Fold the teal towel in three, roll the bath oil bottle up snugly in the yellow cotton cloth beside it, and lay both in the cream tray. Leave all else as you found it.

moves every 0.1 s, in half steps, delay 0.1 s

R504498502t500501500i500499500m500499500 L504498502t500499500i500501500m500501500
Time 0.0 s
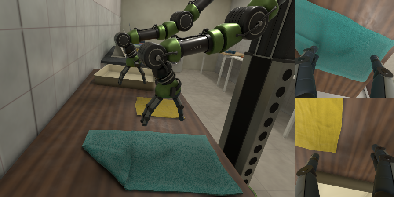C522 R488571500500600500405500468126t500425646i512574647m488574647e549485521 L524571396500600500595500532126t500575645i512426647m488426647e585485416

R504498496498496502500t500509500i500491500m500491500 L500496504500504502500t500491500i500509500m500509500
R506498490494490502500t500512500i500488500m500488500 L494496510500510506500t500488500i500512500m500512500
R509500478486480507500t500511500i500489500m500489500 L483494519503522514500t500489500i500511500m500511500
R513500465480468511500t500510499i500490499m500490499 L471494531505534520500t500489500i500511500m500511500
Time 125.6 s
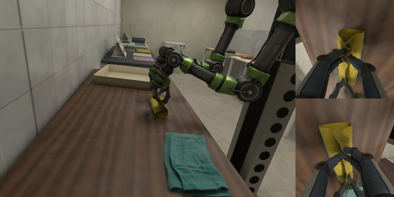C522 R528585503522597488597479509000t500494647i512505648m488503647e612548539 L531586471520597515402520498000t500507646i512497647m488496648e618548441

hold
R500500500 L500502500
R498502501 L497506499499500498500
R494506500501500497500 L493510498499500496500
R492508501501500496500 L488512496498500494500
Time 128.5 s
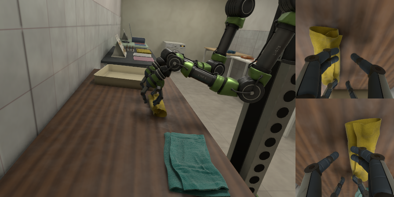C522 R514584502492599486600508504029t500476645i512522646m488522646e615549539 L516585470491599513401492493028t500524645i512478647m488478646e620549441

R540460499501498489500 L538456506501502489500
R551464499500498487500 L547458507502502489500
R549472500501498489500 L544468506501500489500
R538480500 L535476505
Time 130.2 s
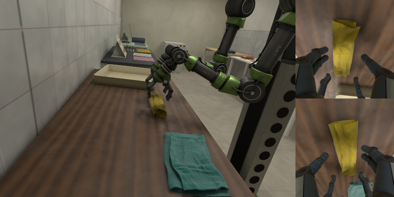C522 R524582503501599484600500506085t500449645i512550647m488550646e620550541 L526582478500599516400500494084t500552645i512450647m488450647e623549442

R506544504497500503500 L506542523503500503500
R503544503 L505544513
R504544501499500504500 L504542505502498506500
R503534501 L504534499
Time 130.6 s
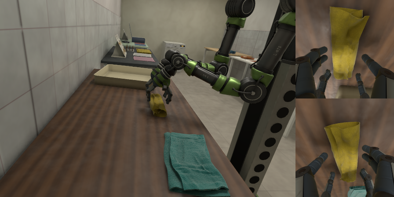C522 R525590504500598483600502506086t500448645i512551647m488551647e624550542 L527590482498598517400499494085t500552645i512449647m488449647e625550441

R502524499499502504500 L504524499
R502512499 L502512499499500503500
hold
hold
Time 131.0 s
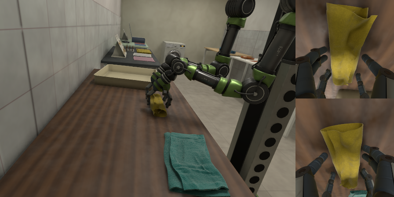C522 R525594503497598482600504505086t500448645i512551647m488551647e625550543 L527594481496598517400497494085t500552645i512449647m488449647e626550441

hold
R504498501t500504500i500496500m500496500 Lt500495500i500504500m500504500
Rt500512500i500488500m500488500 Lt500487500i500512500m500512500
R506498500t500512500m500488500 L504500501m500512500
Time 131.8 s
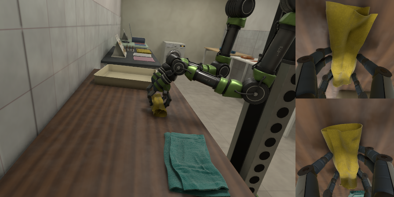C522 R526594504497598482600504505059t500462646i512538647m488538647e626550543 L527594482496598517400497494057t500537645i512462647m488462647e626550441

Rt500511498i500492499m500492499 L504498499t500490499m500508499
R507498502t500509498i500492499m500492499 L504500499t500491499i500508499m500508499
R506498500t500508498i500492499m500493499 Lt500491498i500508499m500507499
Rt500508499 L504498499501498502500
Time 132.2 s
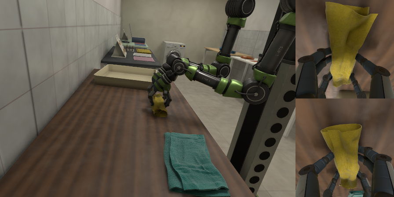C522 R527594504497598482600504505052t500466645i512535646m488535646e627550543 L528594482496598517400497494051t500533645i512465647m488465646e627550441

hold
Lt500492499m500508499
L502498499500500500500
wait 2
Lm500507499
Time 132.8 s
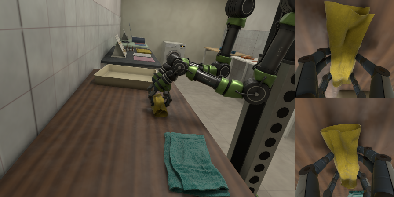C522 R527594504497598482600504505052t500466645i512535646m488534646e627550543 L528594481496598517400497494051t500534645i512465647m488465646e627550440

R503496501t500504500i500496500m500497500 L502496499t500498500i500502500m500502500
Rt500496500i500504500m500504500 Lt500509501i500493501m500492501
R503494501t500490500i500509500m500509500 L502494499t500516500i500486500m500486500
R503490501t500489500i500510500m500510500 L502490499t500517500i500485500m500485500
R501482502i500507500m500507500 L502482499t500511499i500490499m500491499
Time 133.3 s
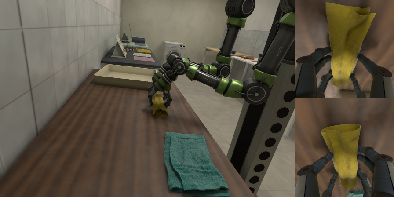C522 R527593504497598482600504505066t500458645i512541647m488541646e627550543 L528594481496598517400497494075t500547646i512454647m488454647e627550440

R499466504t500497500i500503500 L502466495m500496500
R499448511 L503450490t500501500
R501432521502502499500 L504434482
R504426535502506499500 L509428471500498500500
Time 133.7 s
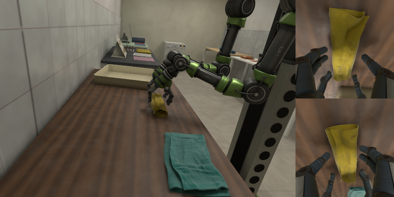C522 R527586506497598483600504505072t500455645i512544647m488544646e626550543 L528586480496598517400497493084t500551645i512450646m488450647e627550440

R507432557503516497500 L516440461497496499500
R508444580503526497500 L525458449495492498500
R510458598505536496500 L531480443495490498500
R512466610505542496500 L536492439495488498500
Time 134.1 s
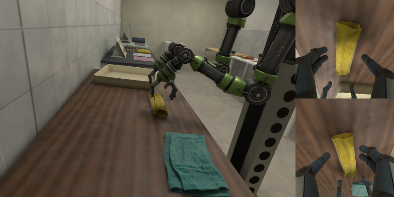C522 R527575518496599485600502491072t500455645i512544647m488544646e626550544 L531578472496599515401497490084t500551645i512450646m488450647e629550439

R514472614507544496500 L538498438493488498500
R513474616507546496500 L539500436492486496500
R513474616506546494500 L539502436492486496500
R511474617506546494500 L537502436492486496500
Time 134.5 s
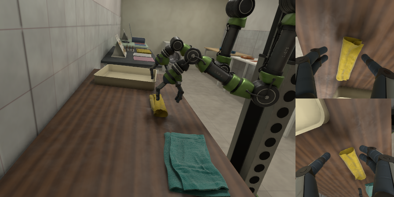C522 R530571539496599489593500464072t500455645i512544647m488544646e627551545 L538578460496599511402499482084t500551645i512450646m488450647e636551436

R511474617507546496500 L537500436492488496500
R513474616509546495500 L539500436492488496500
R513474618509546495500 L539500436492488496500
R513474616508546493500 L539502436493486498500
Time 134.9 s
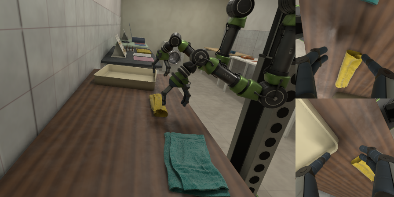C522 R531566559496600493580499440072t500455645i512544647m488544646e624550547 L544578449498600507403500474084t500551645i512450646m488450647e643551435

R513474616507546496500 L537502436493486498500
R513474616507544496500 L537502436493488498500
R511474612507544496500 L538500438492488496500
R511476606507540496500 L535500441492488496500
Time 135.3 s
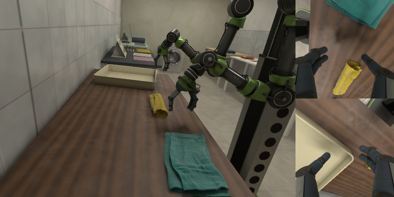C522 R533561582498600498558499418072t500455645i512544647m488544646e618549550 L552578436499600502406500466084t500551645i512450646m488450647e650550435

R510480583505534496500 L529500454495490498500
R508486559505524496500 L521500468
R505492532 L512500481497496499500
hold
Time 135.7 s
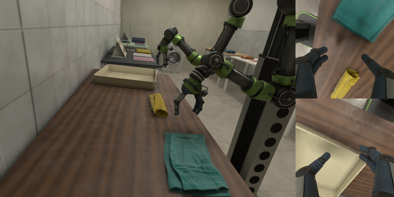C522 R534559592500600500546500411072t500455645i512544647m488544646e613548553 L555579431500600501407500462084t500551645i512450646m488450647e653550435

hold
hold
hold
B502498496
B506491483
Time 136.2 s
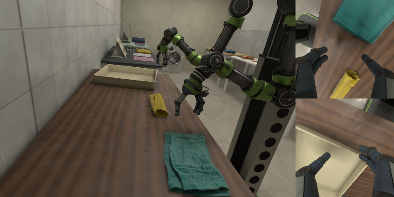C522 R535559593500600501546500411072t500455645i512544647m488544646e613548554 L554579431500600500407500462084t500551645i512450646m488450647e653550435

B512482466
L498498507 B517474451
B520469441
B522466436
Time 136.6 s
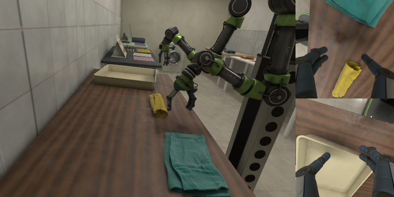C522 R541559613500600501536501407072t500455645i512544647m488544646e615548569 L543579451500600500404500473084t500551645i512450646m488450647e638550446

R503498501 B521467437
B518471444
B514478457
B509487473
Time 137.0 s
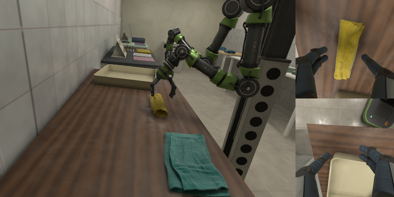C522 R555560647500600500519500402072t500455645i512544647m488544646e620548587 L528579486500600500400500490084t500551645i512450646m488450647e623550463

hold
hold
hold
hold
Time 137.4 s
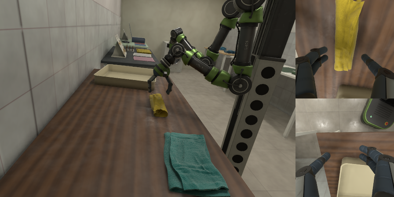C522 R559559650500600501516501401072t500455645i512544647m488544646e621548589 L527579491500600500400500493084t500551645i512450646m488450647e622550464

hold
hold
hold
hold
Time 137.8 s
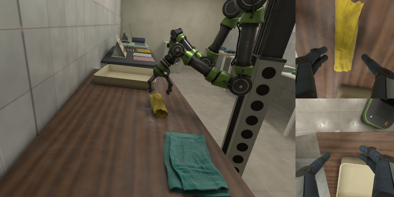C522 R559559651500600500516500401072t500455645i512544647m488544646e621548589 L527579492500600500400500493084t500551645i512450646m488450647e621550464

hold
hold
hold
hold
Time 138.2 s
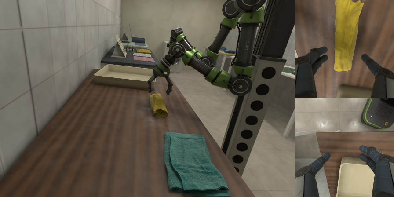C522 R559559651500600500516500401072t500455645i512544647m488544646e621548589 L527578491500600500400500493084t500551645i512450646m488450647e621550464

L501510502
L501522502
L502540503
L502552503
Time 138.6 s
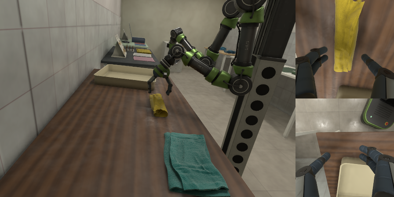C522 R559559651500600500516500401072t500455645i512544647m488544646e621548589 L527582492500600500400500493084t500551645i512450646m488450647e622550464

L502558503
L501558502
L503552500
L503546500
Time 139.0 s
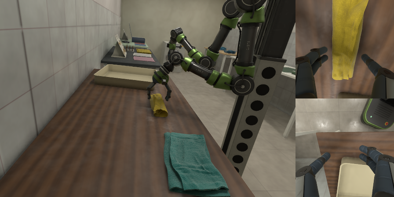C522 R559559651500600500516500401072t500455645i512544647m488544646e621548589 L527592492500600500400500493084t500551645i512450646m488450647e624549463

L502534499
L502524499
hold
hold
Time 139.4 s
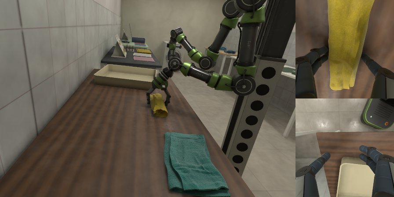C522 R559559651500600500516500401072t500455645i512544647m488544646e621548589 L527597492500600500400500493084t500551645i512450646m488450647e625549463

hold
hold
Lt500492500i500509500m500508500
L502500499501502502500t500488500i500512500m500511500
Lt500488500i500512500m500511500
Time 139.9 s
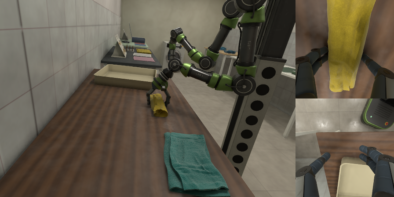C522 R559559651500600500516500401072t500455645i512544647m488544646e621548589 L527597492500600500400500494072t500545646i512456646m488456647e625549463

Lt500488500i500512500m500512500
Lt500488500i500512500m500512500
Lt500489500i500511500m500512500
Lt500490498i500507499m500507499
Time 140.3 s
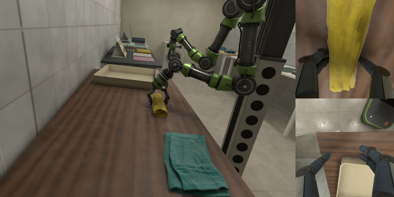C522 R559559651500600500516500401072t500455645i512544647m488544646e621548589 L527597492500600500400500494051t500535646i512466647m488466647e625549463

Lt500480495i500515497m500515497
Lt500472490i500521494m500521494
Li500521495
Lt500473491
hold
L502500499
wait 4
L502490499498500501500
L502480499
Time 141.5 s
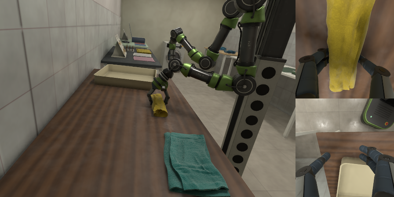C522 R559559651500600500516500401072t500455645i512544647m488544646e621548589 L527597492500600500400500494051t500534645i512466647m488465647e625549463

L502458499
L500440500
L497424512
L495420529
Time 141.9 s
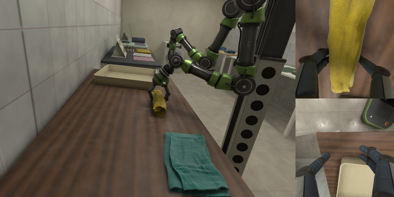C522 R559559651500600500516500401072t500455645i512544647m488544646e621548589 L527586494499600500400499494051t500534645i512466647m488465647e624549463

L489416554
L484418575499502498500
L481422593
L479430604500504500500
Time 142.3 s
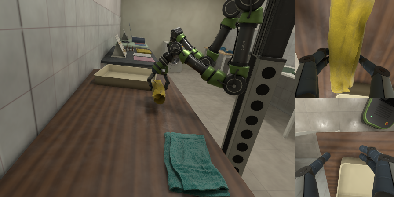C522 R559559651500600500516500401072t500455645i512544647m488544646e621548589 L524574505500600499400500495051t500534645i512466647m488465647e612551467

L477448614
L476466619500504500500
L475482625502504499500
L473490626502506499500
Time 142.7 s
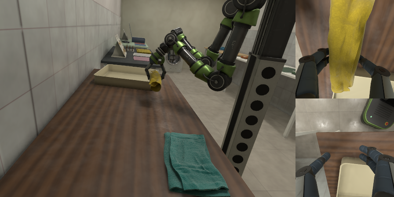C522 R559559651500600500516500401072t500455645i512544647m488544646e621548589 L519567528500600499400500498051t500534645i512466647m488465647e598550478

L473496629
L473498629501504502500
L473498629501504502500
L473496629501506502500
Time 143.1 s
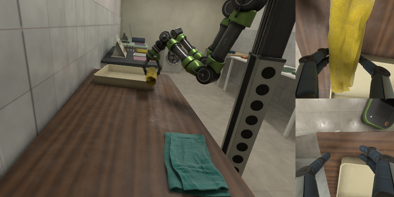C522 R559559651500600500516500401072t500455645i512544647m488544646e621548589 L514568551500600499400500500051t500534645i512466647m488465647e587546491

L473496629
L473498629502506499500
L472498628
L473498626501506502500
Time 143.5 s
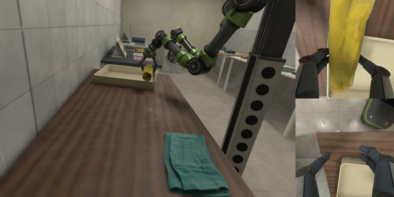C522 R559559651500600500516500401072t500455645i512544647m488544646e621548589 L509568572501600499400501503051t500534645i512466647m488465647e578537507

L476506617
L479518604501504502500
L484540581
L487562558503502500500
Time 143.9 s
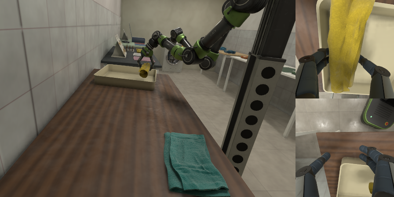C522 R559559651500600500516500401072t500455645i512544647m488544646e621548589 L505571591500600498400500505051t500534645i512466647m488465647e572527521

L492578536
L495584524
L497582512
L498574507
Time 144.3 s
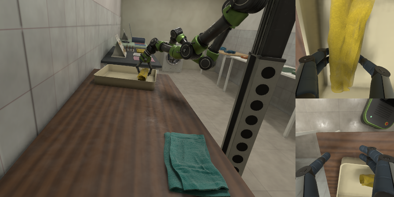C522 R559559651500600500516500401072t500455645i512544647m488544646e621548589 L504586597500600499400500506051t500534645i512466647m488465647e570522525

L500562500
L502548499
L502532496
L502518496
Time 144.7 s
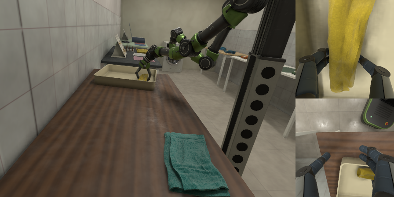C522 R559559651500600500516500401072t500455645i512544647m488544646e621548589 L504596598500600499400500506051t500534645i512466647m488465647e569520527

L500506497
hold
hold
hold
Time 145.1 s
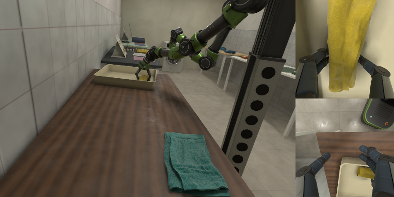C522 R559559651500600500516500401072t500455645i512544647m488544646e621548589 L503596598500600500400500506051t500534645i512466647m488465647e568519528

Rt500505500i500495500m500495500 Lt500477494i500519496m500519496
R500496497 Lt500492499i500506499m500506499
Rt500505500i500495500m500495500 Lt500509501i500492500m500492500
R502494499t500501500i500499500m500499500 L504498495t500515501i500487500m500487500
Rt500505500i500497500m500497500 L504490495t500518500i500485500m500485500
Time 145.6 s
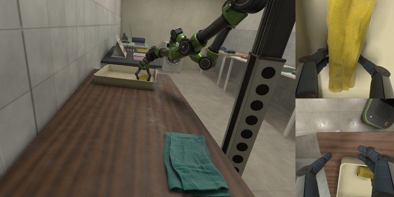C522 R559559651500600500516500401063t500460645i512539647m488539646e621548589 L503597598500600500400500506062t500540646i512460647m488460647e568519528

R503496498t500502500 L503478498t500510500i500491500m500491500
R502498496t500503500i500497500 L503460498m500497500
R502500496t500500501i500499500 L503442498500502500500
L502420496t500499500
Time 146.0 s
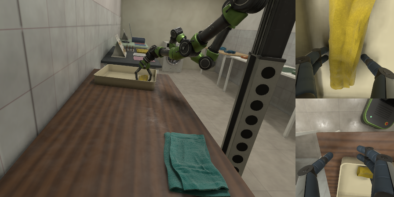C522 R559559651500600500516500401058t500462645i512537647m488537646e621548589 L504592598500600500400500506081t500550646i512452647m488451647e570521526

R499502496 L500404497
R494502489500496500500 L500396490
R487502477500492500500t500500499 L499400478
R468504452500482500500 L496424455
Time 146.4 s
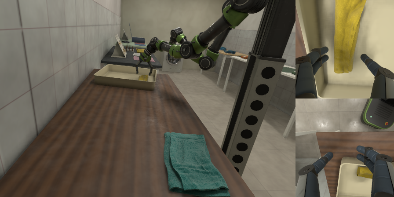C522 R558559650500600500517500401058t500462646i512537647m488537646e621548588 L503576597500600500400500507080t500549646i512452647m488452647e570523524

R448508426500472500500 L492450433500502500500
R433512406500462500500 L487478414
R426514393500458500500 L484494404500504500500
R422514388500456500500 L486500400
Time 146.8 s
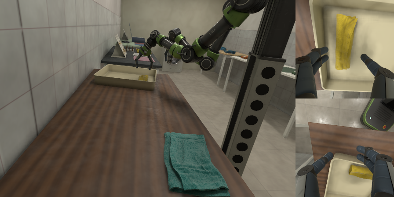C522 R549561638501600500534500406058t500462645i512537647m488537646e620548585 L502568586500600500400500508080t500549646i512452647m488452647e572530516

R421514387498456501500 L486502400
R421514387498456501500 L486502400499502498500
R421514387498456501500 L486502400499504498500
R419514388498456501500 L485502398
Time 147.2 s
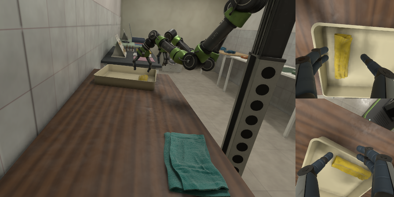C522 R535564618501600501558500418058t500462645i512537647m488537646e617548581 L499569569500600500400500509080t500549646i512452647m488452647e574537505

R419514388498456501500 L485502398498504501500
R419514388498454501500 L485502398
R421514387500456503500 L486502400500504500500
R424514392500456503500 L486502403
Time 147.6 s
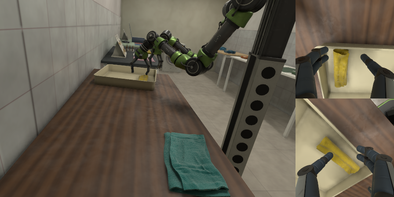C522 R520567599501600501578500437058t500462645i512537647m488537646e611546578 L496569551500600499401500512080t500549646i512452647m488452647e577542495

R428512399498460501500 L486502410500502500500
R443510420498468501500 L491502429
R460506445498478501500 L494502449498502501500
R481504469498488501500 L498500474
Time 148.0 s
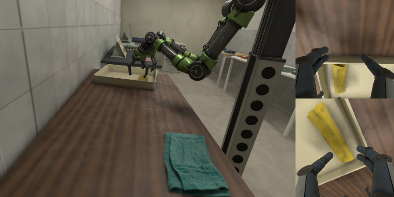C522 R508569582501600501590500456058t500462645i512537647m488537646e604544575 L493570536500600500401500513080t500549646i512452647m488452647e579544488

L501498489
L503498498500500500500
hold
hold
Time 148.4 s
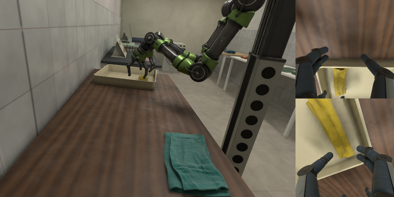C522 R506570580500600500591500460058t500462645i512537647m488537646e603544574 L493570534500600500401500514080t500549646i512452647m488452647e579544488

hold
B498503501
B495509502
B492517504
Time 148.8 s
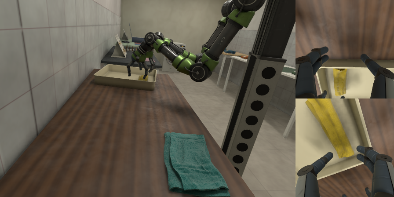C522 R506570578500600500592500460058t500462645i512537647m488537646e604544572 L493570532500600499401500513080t500549646i512452647m488452647e580544486

L502496493 B489524506
R501496492 B485530508
B482536509
B480541510
